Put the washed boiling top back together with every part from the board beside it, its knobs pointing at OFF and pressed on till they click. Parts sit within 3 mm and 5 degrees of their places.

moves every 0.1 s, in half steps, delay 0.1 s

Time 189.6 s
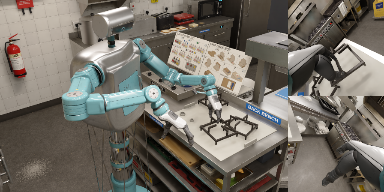C528 R526671475500600500589500454096t515488623i521606624m504606625e434619463 L590716583500600501458499591030t515483624i516420625m506455563e534683656

L465462600498478500500e454502591
L465464602498476500500e450496588
L465468602498476500500
L465468602498476500500
L467470603498476500500
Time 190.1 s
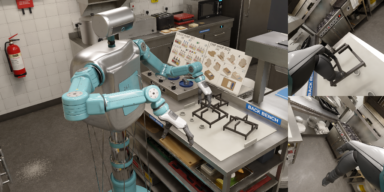C528 R526671475500600500589500454096t515488623i521606624m504606625e434619463 L581707609500600501440499580030t515483624i516420625m506455563e523682680

L467472603498476500500
L464472604500476498500
L464474604500476498500e415490551
L464474606500476500500
L466476607498474500500
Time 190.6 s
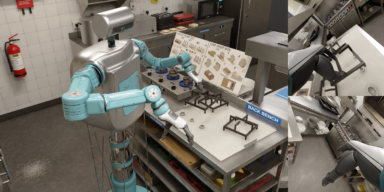C528 R526671475500600500589500454096t515488623i521606624m504606625e434619463 L572700636500600501424500565030t515483624i516420626m506455563e505677698

L466478607500474498500
L464480606500476498500
L464480606500476500500t506455483
L464480608500474500500
L464482608500474498500
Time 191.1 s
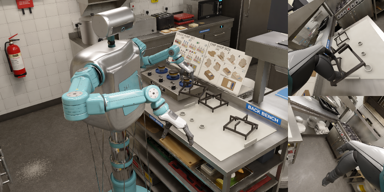C528 R526671475500600500589500454096t515488623i521606624m504606625e434619463 L562695663500600500412500547030t515483624i516420626m506455563e483677702

L464484608500474498500
L464484608500474498500
L464484608500476498500
L464486606500476498500
L462486606500474500500
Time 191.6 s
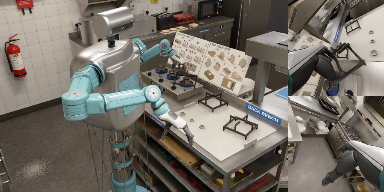C528 R526671475500600500589500454096t515488623i521606624m504606625e434619463 L553692692500600501403500525030t515483624i516420626m506455563e467676700

L462486604500474500500
L464488604500476498500
L464490604500476498500
L464492606500476498500
L462494604502476498500t507455482
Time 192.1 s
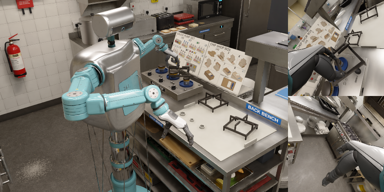C528 R526671475500600500589500454096t515488623i521606624m504606625e434619463 L543689720499600500400499503030t515483624i516420626m506455563e460673701

L464494604502474498500
L464496604502474498500
L464498604502476498500
L464502604502476498500
L464506604502474498500t502455483
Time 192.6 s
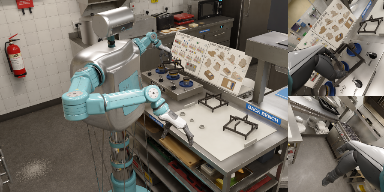C528 R526671475500600500589500454096t515488623i521606624m504606625e434619463 L533690748499600500402499480030t519483624i516420625m506455563e460669704

L464510604502474496500
L465514602502476498500
L467522601502478498500
L467532597504478499500
L471544587504478499500
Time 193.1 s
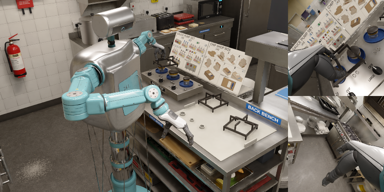C528 R526671475500600500589500454096t515488623i521606624m504606625e434619463 L524694775499600499409499459030t519483624i516420625m506455563e465662709

L477554572502482498500t501455483
L486556549502488498500
L493550525
L499532510504498499500
L501512504
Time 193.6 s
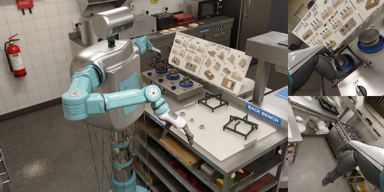C528 R526671475500600500589500454096t515488623i521606624m504606625e434619463 L518709791499600499415499447030t518483624i516420625m506455563e476658713

hold
hold
L500494498
hold
hold
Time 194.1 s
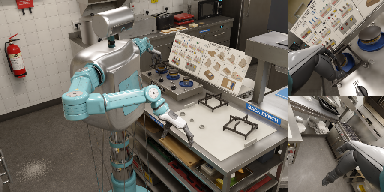C528 R526671475500600500589500454096t515488623i521606624m504606625e434619463 L518711792499600500415500447030t517483624i516420625m506455563e477659713

hold
hold
L496498501501502492500
L494500503502504486500
L496506503502502488500
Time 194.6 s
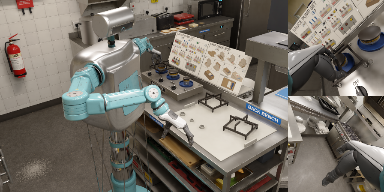C528 R526671475500600500589500454096t515488623i521606624m504606625e434619463 L518711792501600500415501448030t517483624i516420625m506455563e477659713

L498512500
L500514500t502456483
L500512500
L500506500
L498506500500500500500t502465490i504539488
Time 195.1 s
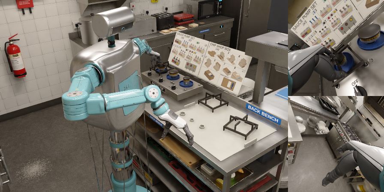C528 R526671475500600500589500454096t515488623i521606624m504606625e434619463 L518715792505600500415504448030t516483624i516420625m506455563e479659713

L500500500t501488498i501514498
Lt500501500i499499500
L500498498i498498500
Lt500501500i500498500
L498498500t500501500i500498500
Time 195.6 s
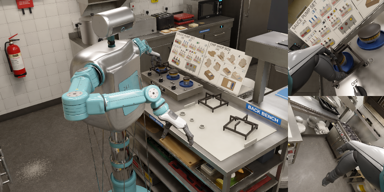C528 R526671475500600500589500454096t515488623i521606624m504606625e434619463 L518715792505600500415504448034t516486624i516418626m506455563e479658714

Lt500505500i500495500m500500502
Lt499508500i499493500m500501505
Lt499505500i499495500m500500506
Li499500500m500500506
L500490500t500499500i500503500m500500506
